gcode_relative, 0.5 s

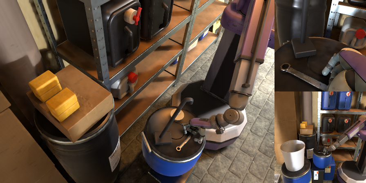R 613 70 674, 48 0 -88, 1 -100 0, 21, tips 16 19 106, 17 75 105, 6 36 86, -9 31 78, -18 32 70. Camera 1140 161 1594, -49 -39 -78, -64 77 2

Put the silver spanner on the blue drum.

G91 G1 X-10.1 Y8.8 Z69.4 A0.0 B0.0 C0.0 S19.8
M100 (thumb) 0.6 1.6 -0.9
